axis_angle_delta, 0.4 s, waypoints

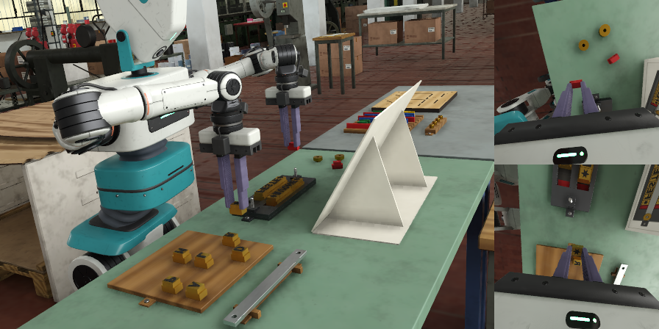R 411 -192 76, 0 0 -100, 99 -11 0, 24. L 380 275 79, 0 0 -100, 99 -13 0, 21. Camera 908 -1158 496, -41 86 -30, 91 40 -10

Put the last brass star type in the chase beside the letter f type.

right position: -2.3 11.0 0.1; rotation: 0.42 0.18 0.89 1.3; gripper: 1.5
left position: 0.0 0.0 0.0; rotation: -0.99 -0.05 -0.14 0.1; gripper: 1.2
